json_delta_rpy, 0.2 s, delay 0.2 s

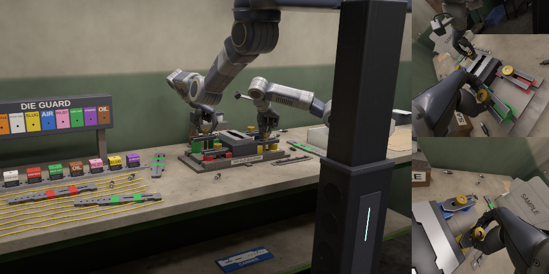R 457 -116 105, 0 0 -100, 50 -87 0, 27, tips 15 25 124, 24 66 126, 6 68 125, -10 42 56, -22 41 51. L 560 109 125, -1 0 -100, 40 92 0, 27, tips 15 -26 124, 24 -69 126, 7 -67 125, -10 -42 56, -22 -42 51. Base. Camera -778 804 518, 85 -45 -27, -46 -89 1

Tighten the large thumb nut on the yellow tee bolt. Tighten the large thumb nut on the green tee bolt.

{"right": {"position": {"x": -1.5, "y": -0.1, "z": -0.2}, "rotation": {"roll": 0.2, "pitch": 0.0, "yaw": 20.2}, "grip": 0.40, "ring": {"ring_x": 0.0, "ring_y": -1.1, "ring_z": 3.2}, "little": {"little_x": 0.4, "little_y": -1.2, "little_z": 2.6}}, "left": {"position": {"x": -1.5, "y": 0.1, "z": 0.2}, "rotation": {"roll": 0.1, "pitch": 0.2, "yaw": 20.7}, "grip": 0.40, "middle": {"middle_x": 0.0, "middle_y": -1.0, "middle_z": 0.0}, "ring": {"ring_x": 0.0, "ring_y": 1.6, "ring_z": 3.8}, "little": {"little_x": 0.0, "little_y": 1.2, "little_z": 2.3}}}
